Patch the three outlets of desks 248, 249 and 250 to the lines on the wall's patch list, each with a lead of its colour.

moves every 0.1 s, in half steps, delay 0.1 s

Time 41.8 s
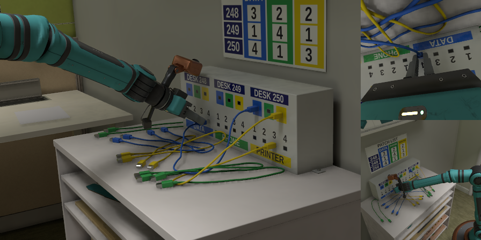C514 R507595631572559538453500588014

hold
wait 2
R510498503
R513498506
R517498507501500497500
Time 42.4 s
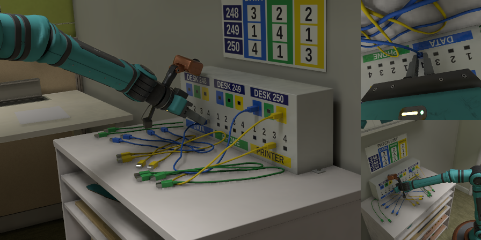C514 R508595631571559538453500588014

R518498508503500497500
R520498508
R520498510
hold
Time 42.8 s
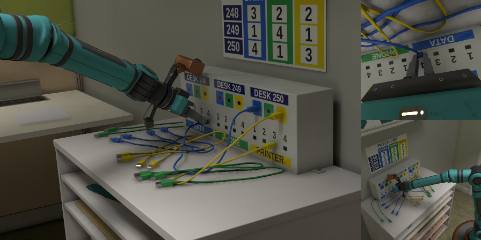C514 R509595632571559538453500588014

hold
R512498504
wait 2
R504498501
R499498496501500497500
R496498495
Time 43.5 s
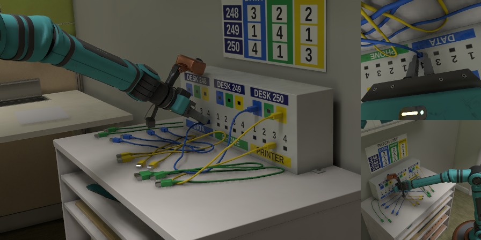C514 R510595632571558539453500588014

hold
hold
hold
hold
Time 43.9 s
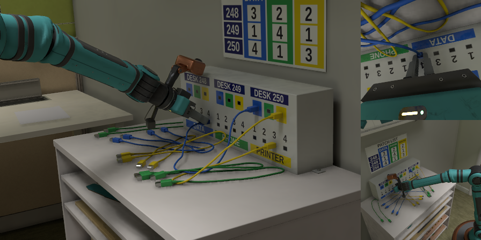C514 R510595632572558539452500588014

R499496496500500500500
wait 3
R499496496500500500512
hold
hold
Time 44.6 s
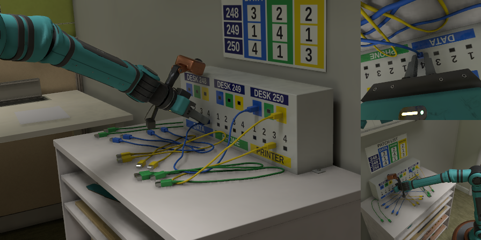C514 R509595632572558539452500588026

hold
R495492498
R481476490
R461454486500496500500
R438432486500486500500
